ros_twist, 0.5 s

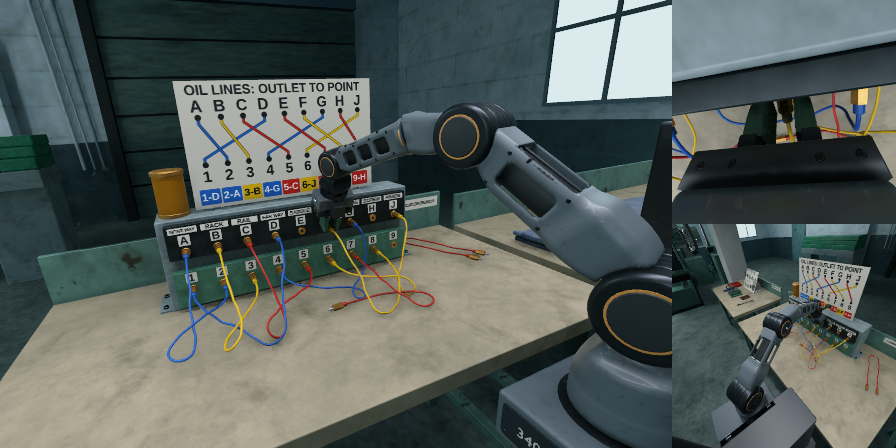R 221 -635 173, 0 -42 -91, -100 2 0, 21. Base. Camera 550 180 452, -37 -88 -30, -91 41 -5

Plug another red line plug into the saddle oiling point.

twist: {linear: {x: 0.001, y: 0.000, z: 0.001}, angular: {x: 0.00, y: 0.00, z: 0.00}}
gripper: {position: 0.031}
cmd_vel: {linear: {x: 0.000, y: 0.000}, angular: {z: 0.000}}
